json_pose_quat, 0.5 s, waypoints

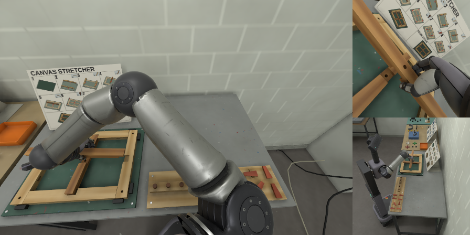R 544 28 84, 3 3 -100, 81 -59 1, 24, tips 14 21 104, 16 58 105, 4 57 105, -11 56 102. Base. Head -43 48. Camera 109 -54 586, 49 -46 -74, -68 -73 0
{"arm": {"position": [0.544, 0.028, 0.084], "rotation": [0.004, -0.892, -0.452, -0.021], "gripper": 0.024, "thumb": [0.014, 0.021, 0.104], "index": [0.016, 0.058, 0.105], "middle": [0.004, 0.057, 0.105], "ring": [-0.011, 0.056, 0.102]}, "base": [0.000, 0.000, 0.000], "head": [-0.754, 0.839]}

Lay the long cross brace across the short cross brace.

{"arm": {"position": [0.538, 0.012, 0.085], "rotation": [0.004, -0.804, -0.594, -0.015], "gripper": 0.009, "thumb": [0.017, 0.059, 0.085], "index": [0.017, 0.036, 0.097], "middle": [0.004, 0.045, 0.100], "ring": [-0.010, 0.051, 0.100]}}
